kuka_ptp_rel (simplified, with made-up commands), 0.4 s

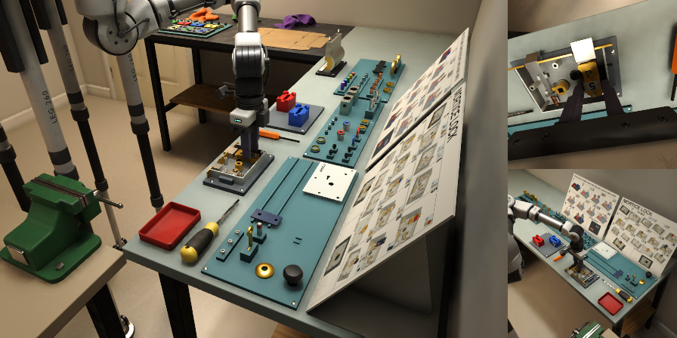R joints -64 102 102 130 88 72 117, 609 7 37, 0 0 -100, 2 100 0, 31. Torso joints 624. Camera 967 -724 529, -36 75 -56, 91 42 -2

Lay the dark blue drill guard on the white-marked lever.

PTP_REL {A1 7.93, A2 0.00, A3 -1.82, A4 -5.52, A5 -2.75, A6 1.69, A7 -1.76}
GRIP(31.2)
